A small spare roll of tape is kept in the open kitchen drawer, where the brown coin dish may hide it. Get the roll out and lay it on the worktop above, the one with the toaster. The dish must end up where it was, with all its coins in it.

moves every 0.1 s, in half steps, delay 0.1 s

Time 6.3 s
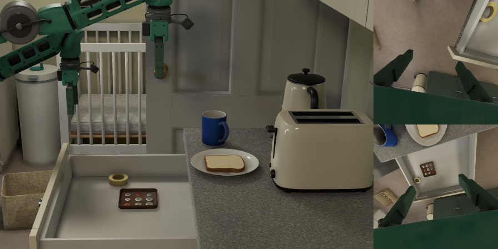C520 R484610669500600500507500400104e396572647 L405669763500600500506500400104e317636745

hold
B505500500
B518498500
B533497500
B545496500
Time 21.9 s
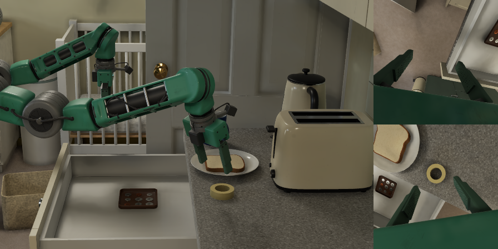C520 R524660622525594524570500428080e417624618 L434669762500600500507500400104e346636745

hold
hold
hold
hold
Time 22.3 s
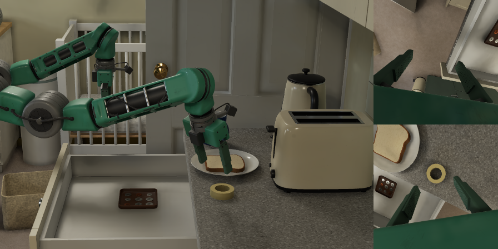C520 R524660622525594524570500428080e417624618 L434669762500600500507500400104e346636745

hold
hold
hold
hold
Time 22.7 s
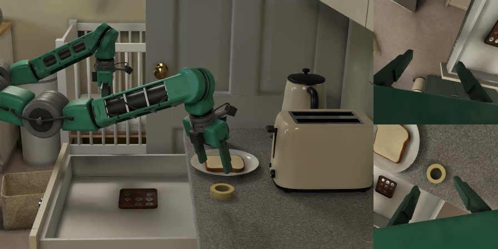C520 R524660622525594524570500428080e417624618 L434669762500600500507500400104e346636745

done
